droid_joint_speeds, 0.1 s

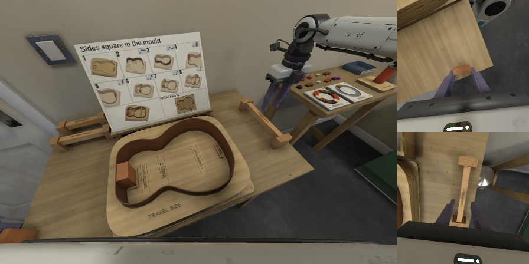R joints 108 35 -117 63 -69 83 3, 584 -299 124, -1 0 -100, 35 -94 -1, 48. L joints 87 135 -93 130 -82 84 -91, 144 476 64, 1 -18 -98, -100 -10 0, 49. Torso joints 395. Base. Head 0 50. Camera 147 0 479, 64 0 -77, 0 -100 0

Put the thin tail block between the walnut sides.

[0.00, 0.00, 0.00, 0.00, 0.00, 0.00, 0.00, 0.62, 0.00, 0.01, 0.00, 0.00, 0.00, -0.01, 0.00, 0.70, 0.000, 0.000, 0.000, 0.00, 0.00, 0.00]
